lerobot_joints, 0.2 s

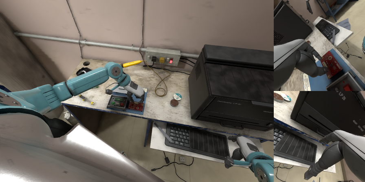R joints 2 29 -19 123 8 -75 31, 412 -232 68, 0 0 -100, 100 0 0, 96, tips 15 -12 123, 21 106 124, 4 106 125. L joints 23 43 -29 96 73 -65 -51, 429 229 49, 0 0 -100, -34 94 0, 16, tips 15 -25 124, 15 -69 125, 6 -44 75. Torso joints 329. Base. Head 31 53. Camera 123 38 626, 51 31 -80, 52 -85 0
{"right_j1.pos": 2.0, "right_j2.pos": 28.9, "right_j3.pos": -18.7, "right_j4.pos": 122.9, "right_j5.pos": 8.0, "right_j6.pos": -74.6, "right_j7.pos": 31.1, "right_grip.pos": 100, "right_thumb_x.pos": 15.0, "right_thumb_y.pos": -12.0, "right_thumb_z.pos": 123.1, "right_index_x.pos": 21.2, "right_index_y.pos": 105.6, "right_index_z.pos": 124.3, "right_middle_x.pos": 4.0, "right_middle_y.pos": 106.3, "right_middle_z.pos": 125.3, "left_j1.pos": 22.8, "left_j2.pos": 42.6, "left_j3.pos": -29.4, "left_j4.pos": 95.9, "left_j5.pos": 73.1, "left_j6.pos": -65.0, "left_j7.pos": -51.2, "left_grip.pos": 17, "left_thumb_x.pos": 15.0, "left_thumb_y.pos": -24.8, "left_thumb_z.pos": 124.2, "left_index_x.pos": 15.0, "left_index_y.pos": -68.6, "left_index_z.pos": 125.3, "left_middle_x.pos": 6.1, "left_middle_y.pos": -43.9, "left_middle_z.pos": 74.5, "t1.pos": 329.0, "forward.pos": 0.0, "left.pos": 0.0, "turn_left.pos": 0.0, "pan.pos": 31.4, "tilt.pos": 53.5}

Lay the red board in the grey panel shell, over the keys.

{"right_j1.pos": 2.0, "right_j2.pos": 28.9, "right_j3.pos": -18.7, "right_j4.pos": 122.9, "right_j5.pos": 8.0, "right_j6.pos": -74.6, "right_j7.pos": 31.1, "right_grip.pos": 100, "right_thumb_x.pos": 15.0, "right_thumb_y.pos": -12.0, "right_thumb_z.pos": 123.1, "right_index_x.pos": 21.2, "right_index_y.pos": 105.6, "right_index_z.pos": 124.3, "right_middle_x.pos": 4.0, "right_middle_y.pos": 106.3, "right_middle_z.pos": 125.3, "left_j1.pos": 22.6, "left_j2.pos": 42.7, "left_j3.pos": -29.4, "left_j4.pos": 96.3, "left_j5.pos": 72.7, "left_j6.pos": -64.8, "left_j7.pos": -51.0, "left_grip.pos": 17, "left_thumb_x.pos": 15.2, "left_thumb_y.pos": -24.7, "left_thumb_z.pos": 124.2, "left_index_x.pos": 14.8, "left_index_y.pos": -68.9, "left_index_z.pos": 125.3, "left_middle_x.pos": 6.0, "left_middle_y.pos": -43.8, "left_middle_z.pos": 74.2, "t1.pos": 329.0, "forward.pos": -0.1, "left.pos": 0.0, "turn_left.pos": 0.0, "pan.pos": 31.4, "tilt.pos": 53.4}
